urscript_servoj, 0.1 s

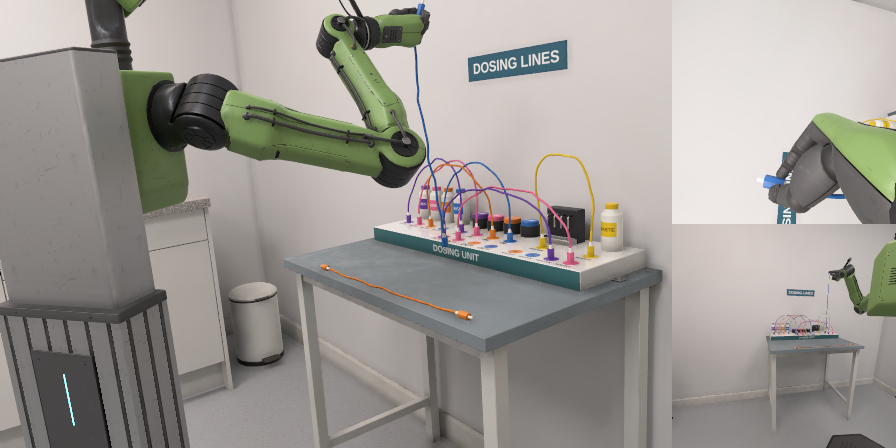R joints 47 55 131 -97 151, 496 -447 1409, 93 -14 33, -3 -95 -32, 3, tips 16 32 125, 16 56 125, 7 45 64, -10 43 57. Torso joints 696. Base. Camera -762 -740 1220, 90 38 -19, 37 -92 -9
servoj([0.8261, 0.9607, 2.2788, -1.7005, 2.6333])
rq_move(246)
set_thumb([0.016, 0.032, 0.125])
set_index([0.016, 0.056, 0.125])
set_middle([0.007, 0.045, 0.064])
set_ring([-0.010, 0.043, 0.057])
set_torso([0.696])
set_base([0.000, 0.000, 0.0000])

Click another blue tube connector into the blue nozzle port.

servoj([0.8269, 0.9588, 2.2787, -1.7012, 2.6316])
rq_move(255)
set_thumb([0.018, 0.041, 0.122])
set_index([0.017, 0.047, 0.123])
set_middle([0.007, 0.045, 0.063])
set_base([0.000, 0.000, 0.0002])
